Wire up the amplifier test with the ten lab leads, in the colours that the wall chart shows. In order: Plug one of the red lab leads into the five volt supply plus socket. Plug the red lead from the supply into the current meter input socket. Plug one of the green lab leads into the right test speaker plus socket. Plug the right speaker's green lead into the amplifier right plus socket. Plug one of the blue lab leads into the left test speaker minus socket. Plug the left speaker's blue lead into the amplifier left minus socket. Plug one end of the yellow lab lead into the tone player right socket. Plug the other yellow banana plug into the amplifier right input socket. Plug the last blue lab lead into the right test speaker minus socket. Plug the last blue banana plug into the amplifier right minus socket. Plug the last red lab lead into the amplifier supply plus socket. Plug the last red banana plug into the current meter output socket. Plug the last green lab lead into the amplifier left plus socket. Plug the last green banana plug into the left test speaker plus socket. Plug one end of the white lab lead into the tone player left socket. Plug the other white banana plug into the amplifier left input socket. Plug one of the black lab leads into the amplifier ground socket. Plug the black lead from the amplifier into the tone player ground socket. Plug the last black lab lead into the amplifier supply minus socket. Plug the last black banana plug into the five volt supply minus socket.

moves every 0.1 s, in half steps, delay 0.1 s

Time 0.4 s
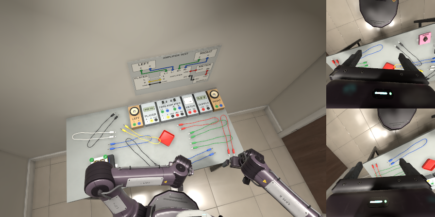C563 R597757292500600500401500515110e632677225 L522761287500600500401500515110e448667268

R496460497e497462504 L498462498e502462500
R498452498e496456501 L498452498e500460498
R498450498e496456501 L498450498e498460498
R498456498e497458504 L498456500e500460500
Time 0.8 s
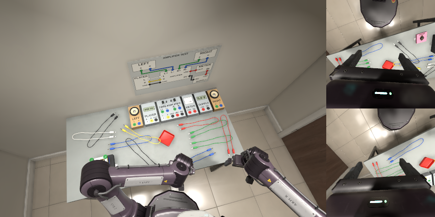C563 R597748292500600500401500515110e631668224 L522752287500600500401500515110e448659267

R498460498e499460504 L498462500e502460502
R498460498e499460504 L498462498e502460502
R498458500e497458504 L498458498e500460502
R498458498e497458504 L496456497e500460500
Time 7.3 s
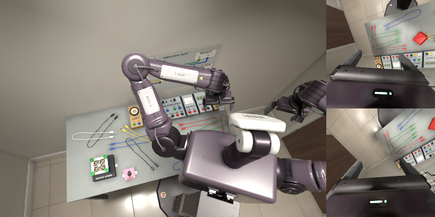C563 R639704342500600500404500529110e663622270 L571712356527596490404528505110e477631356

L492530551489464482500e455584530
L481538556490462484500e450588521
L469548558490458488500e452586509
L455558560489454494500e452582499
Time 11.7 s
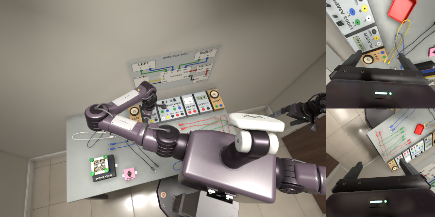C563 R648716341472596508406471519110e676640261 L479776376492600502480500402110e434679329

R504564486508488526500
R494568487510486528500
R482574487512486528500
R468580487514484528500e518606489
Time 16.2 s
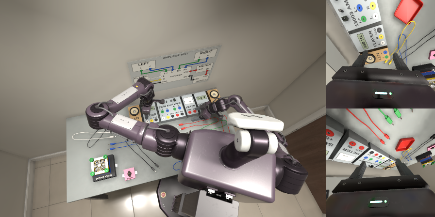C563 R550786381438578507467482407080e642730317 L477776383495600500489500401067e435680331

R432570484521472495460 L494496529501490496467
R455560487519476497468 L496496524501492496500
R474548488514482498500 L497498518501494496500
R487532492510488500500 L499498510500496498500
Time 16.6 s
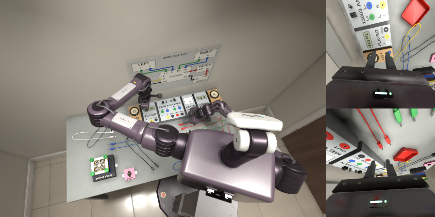C563 R537800379439579505485495401030e629732320 L475775389498600500495500400027e436681334

R495520495506492499500 L499498504500496498500
R498510498 L500498502
R500502498
R503500496500500500500
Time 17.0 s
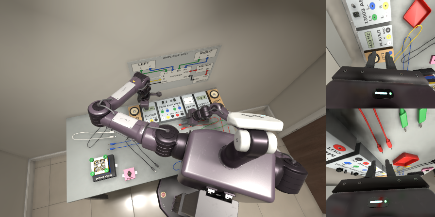C563 R535806378440580505492500400027e626732321 L475776392500600500498500400027e436681334

hold
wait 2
R500506498500490500496
R499516496500482500500
R497528495500478500500
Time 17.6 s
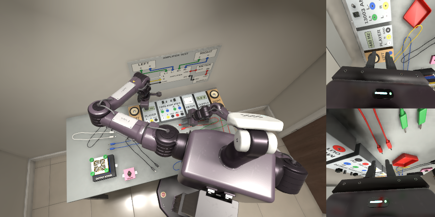C563 R535806378440580504493500400027e625732322 L475775391500600500498500400027e436681334

R499538496500476500500
R500536498502480500500
R501532496502488500500
R503526496500494500500
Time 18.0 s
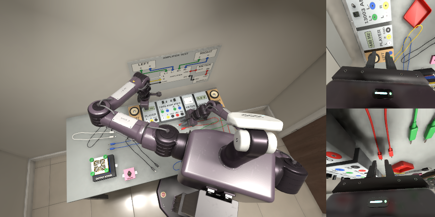C563 R534813378440580494510500400023e616728327 L475776392500600500498500400027e436681334

R503520496
R503512496
R501506496
hold
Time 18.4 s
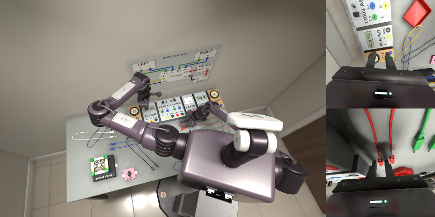C563 R534819378440579491514500401023e610727328 L475776391500600500498500400027e436681334

hold
hold
R501502496500500498477
hold
hold
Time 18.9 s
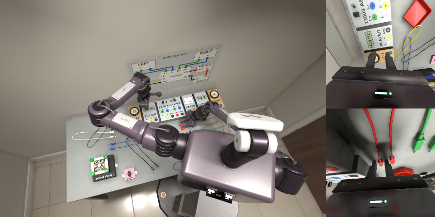C563 R534819378440580491514500401022e609726328 L475775391500600500498500400027e436681334

hold
hold
hold
R503498494
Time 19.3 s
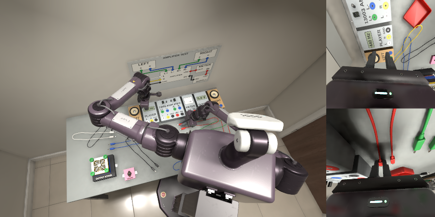C563 R534819378440580491514500401011e609726328 L475776391500600500498500400027e436681334

R503492494
R507480493
R511462492
R520438489 L501496496
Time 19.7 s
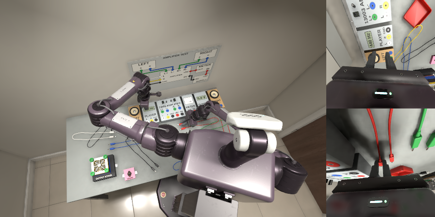C563 R535817378441580491514500401011e612727328 L474776392500600500498500400027e436681334

R530414486502500502500
R543398484 L501496496
R554386480504500503500 L501498494
R560384477505500505500
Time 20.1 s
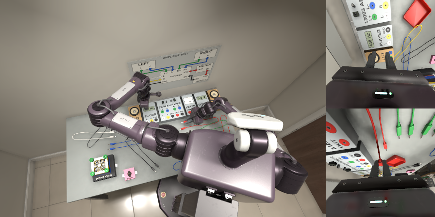C563 R543797375440580493514502401011e629728325 L474775391500600500498500400027e436681334

R566386476507502509500
R572390477508502511500e588476465 L499498496
R577392475511504510500
R579394473511504510500 L501498494
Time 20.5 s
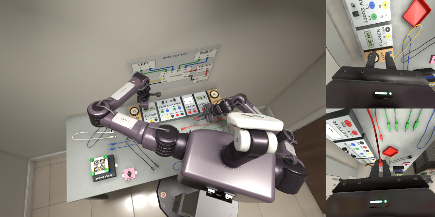C563 R558773370436576500511509401011e650724317 L474775391500600500498500400027e436681334

R583398472508504511500e585454448
R585400470508504511500e583444444 L501498496
R585400472508504511500e573450434 L499498496
R585402470508504511500e561452430
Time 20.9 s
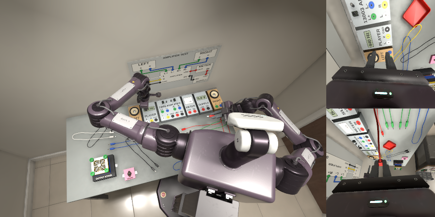C563 R576750364430571508506518402011e669715304 L474775390500600500498500400027e435680333

R587402471508504511500 L501498494
R587400473506506511500 L501498494
R585398472506506511500
R581396474507504509500 L499498496
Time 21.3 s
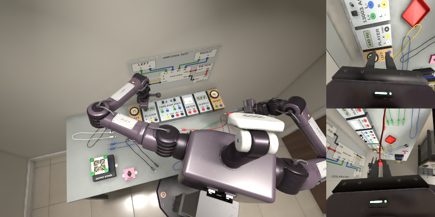C563 R595729358426565516500524403011e681703286 L474775390500600500498500400027e435680333

R579394473506504511500
R577390475506506511500
R570384478506506511500 L501498496
R564380479506506511500
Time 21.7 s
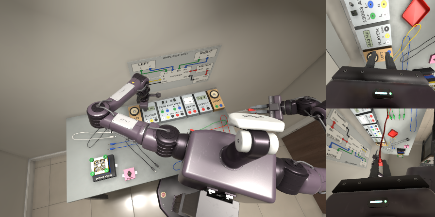C563 R612705352423559522494529404011e686689268 L474775390500600500498500400027e435680332

R557378482508506511500 L499500496
R547380485508506513500
R534388489508506513500
R522402491508506511500
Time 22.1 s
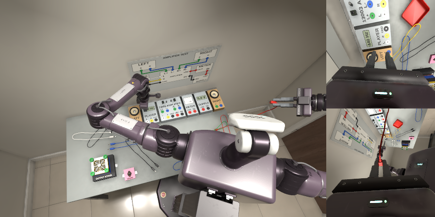C563 R624679349419551530487533407011e686679259 L473775389500600500498500400027e435680332

R513422494507506509500
R507446495505504507500
R503470496505502505500
R500486498504502503500
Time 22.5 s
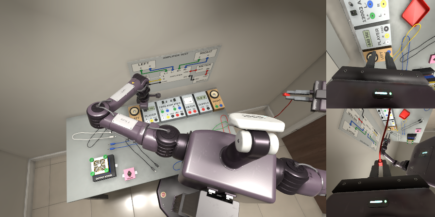C563 R626664348418545535482536409011e687679261 L474775389500600500498500400027e435680332

R501494496
hold
hold
hold
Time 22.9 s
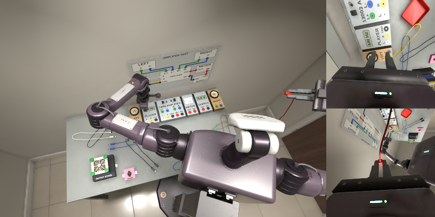C563 R627662348418544536480538409011e687679261 L473775389500600500498500400027e435680332

hold
R499502496
Re498498498 L498498498
R499502494
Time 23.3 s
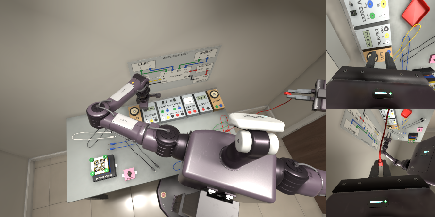C563 R626662349417544536480537409011e687679261 L474775389500600500498500400027e435680332

hold
hold
R499500496
hold
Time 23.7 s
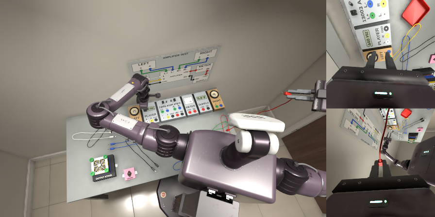C563 R626663348418544536480538409011e686678259 L473775389500600500498500400027e435680332

hold
hold
hold
hold
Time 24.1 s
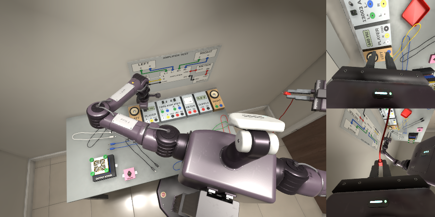C563 R626663348418544536480538409011e686678260 L473775389500600500498500400027e435680332

hold
hold
hold
hold
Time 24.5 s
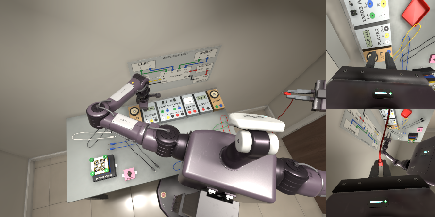C563 R626663348418544536480538409011e686678259 L473775389500600500498500400027e435680332

hold
hold
hold
hold
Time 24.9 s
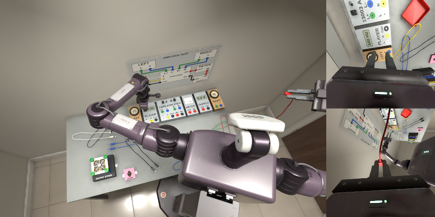C563 R626663348418544536480538409011e686678259 L473775389500600500498500400027e435680332

hold
hold
hold
hold
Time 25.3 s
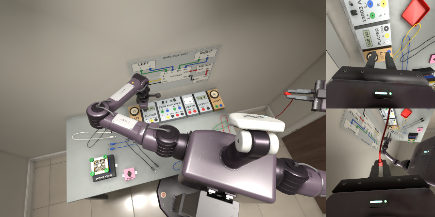C563 R626663348418544536480538409011e686678259 L473775389500600500498500400027e435680332

hold
hold
hold
hold
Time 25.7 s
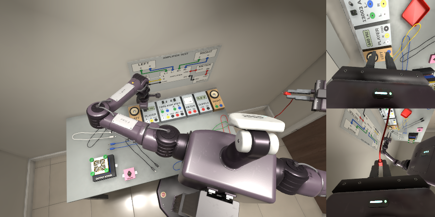C563 R626663348418544536480538409011e686678259 L473775389500600500498500400027e435680332

hold
hold
hold
R490502497
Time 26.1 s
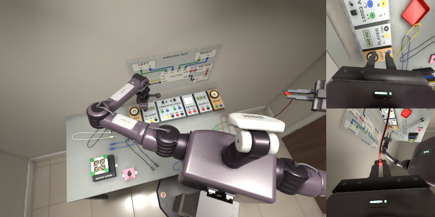C563 R626663348418544536480538409011e686678259 L473775389500600500498500400027e435680332

R480502499
R469502501498500498500 L498500498
R459502506
R448504508500500498500 L499500496
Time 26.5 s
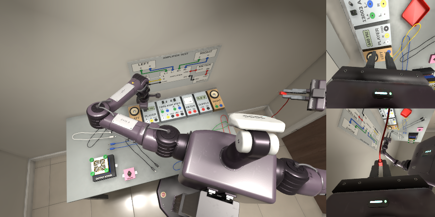C563 R621663349418545536481537409011e687680263 L473775389500600500498500400027e435680332

R444504510500500498500 L499498496
R442502507500500498500 L499498496
R440502507498500498500
R434504510499500496500 L501498496
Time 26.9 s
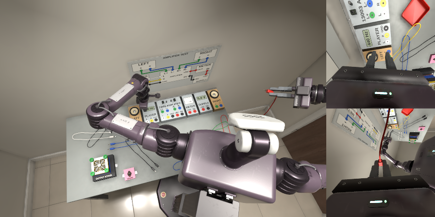C563 R609664352419546535482537409011e687683273 L473775389500600500498500400027e435680332

R425504515 L499498496
R412504517501500496500
R400504517499500496500e476478589 L499500496
R392504520499500496500e468468590 L499500494
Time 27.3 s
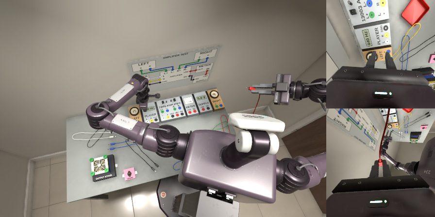C563 R591665357420549534483536408011e684684291 L473775389500600500498500400027e435680331

R388504521499500496500e455468600
R386504521499500496500e438470604 L499498494
R386504521499500496500e431468599
R390504522498500498500e424468586 L499498496
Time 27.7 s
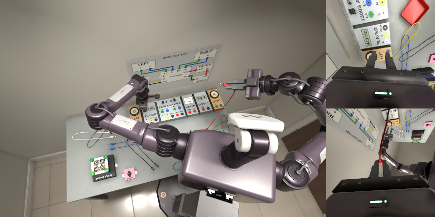C563 R568667362422553533485536408011e674677313 L472776388500600500498500400027e434680331

R396502521498500498500e425464572
R409502517498500498500 L501498494
R419500516500500498500 L501498494
R427500513500500498500 L501498494
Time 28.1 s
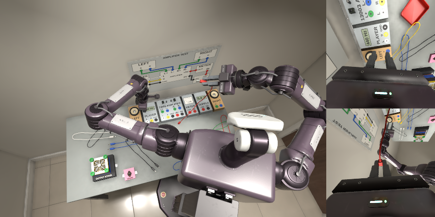C563 R542668368423556532486534407011e658669330 L472776387500600500498500400027e434679330

R435500513500500498500
R440498511500500498500
R444498510 L501498496
R450500509498502498500
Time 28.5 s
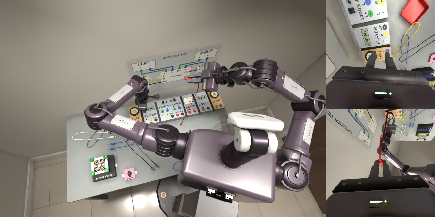C563 R529668371424557531487534407011e645663337 L472776387500600500498500400027e434679330

R456500508 L501498494
R465498505
R475498502500498500500
R486498500
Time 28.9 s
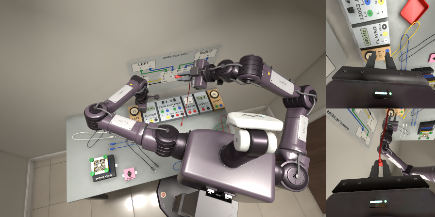C563 R517669374426559531487534407011e636660341 L471776387500600500498500400027e434679330

R492498499500500500500
hold
hold
hold
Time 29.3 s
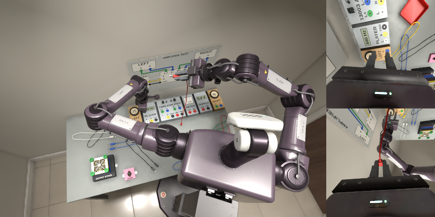C563 R516669374426559531488533407011e633659341 L472776387500600500498500400027e434679330

hold
hold
R505496497
hold
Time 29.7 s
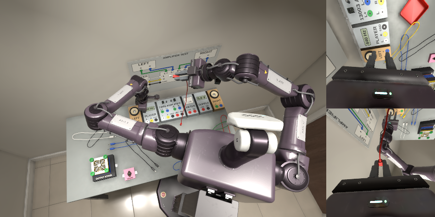C563 R516669374426559531488533407011e633659341 L472776387500600500498500400027e434679330

hold
hold
R503498496
R509506495 L507502497
R521520495 L513504494500500502500
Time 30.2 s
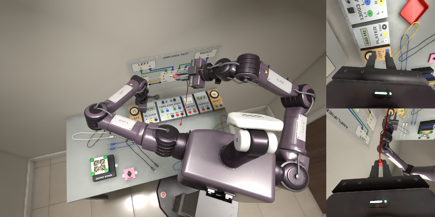C563 R516668374425559531488533407011e633659341 L472776387500600500498500400027e434679330

R539540496 L524508491
R559558497 L534514491
R576574495 L546518489
R588586495 L557520486500498498500
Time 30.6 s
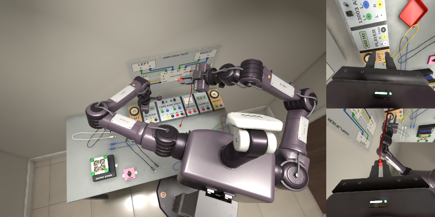C563 R524677374425559531487534407011e642667340 L476778386499600499498499400027e435680332

R594592494e588570451 L563522483499498494500e506510517
R596590494 L565522484499498494500e516524529
R596588492 L569522484497496493500
R598586495 L573522485497496493500
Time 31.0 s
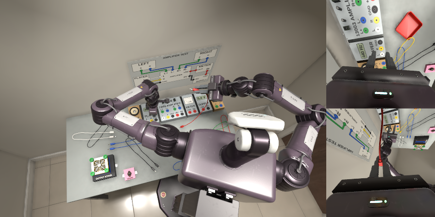C563 R544697373425559531487534407011e661683328 L489783383502600499499499400027e438684338

R600584495 L575520485499498494500
R602586495 L575520483501498496500
R604584495e553518401 L573520483500498498500
R604584495 L573522485500500500500
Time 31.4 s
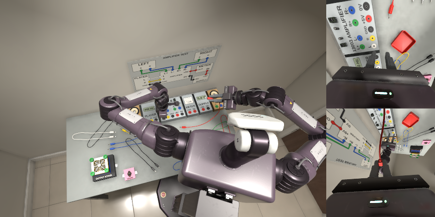C563 R566716372425559531488534407011e676694308 L506788379507600497501497400027e443690345

R604582495 L571522486502502502500
R602584497 L567522486501502506500
R602584497 L563520487501502508500
R602584497 L558520489503504509500
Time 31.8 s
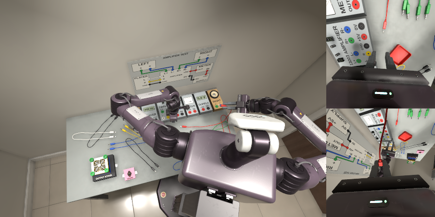C563 R586732372425559531488533407011e683695288 L520793377505600498501498400027e453698355

R600586497 L554522490502504510500
R598586496 L550522489502504510500e571520541
R596590496 L544522492502504510500e571510539
R593592498 L537524495502504510500e566508532
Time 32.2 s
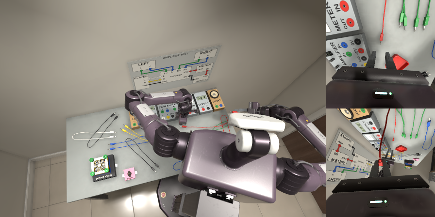C563 R608752371425559531488533407011e685695278 L532798374498600499499499400027e468704363

R585586499 L529522494501502508500e555510522
R573578497 L521520495501502504500e542508514
R557564496 L513516494500502502500e531502511
R541548498 L507512495500500502500e525498510
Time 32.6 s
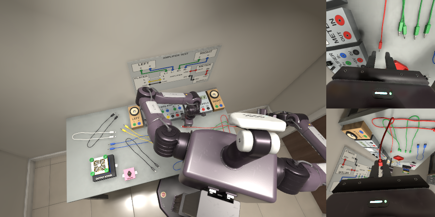C563 R629772371425559531488533407011e684698279 L541803373491600500496500400027e480706369

R529534498 L502508498e517498507
R516522498 L502506498
R508512499
hold
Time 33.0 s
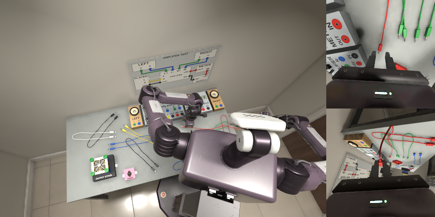C563 R638782370425559531488533407011e683701282 L543806373490599500496500400027e483705370

R498498500
R498498498
L498500500
hold
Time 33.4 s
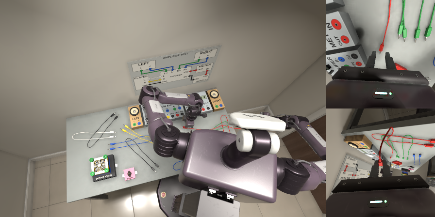C563 R639783370425559531488533407011e683701282 L543806373490599500496500400027e483706370

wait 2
R496498499
R494496501 L496498499
R492496501
R494498499
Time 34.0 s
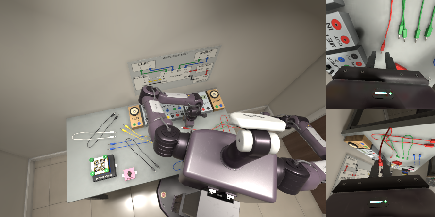C563 R639783371425559531488533407011e683701282 L543806373490599500496500400027e483706370

hold
hold
L498502498500502502500
L499510496501506506500
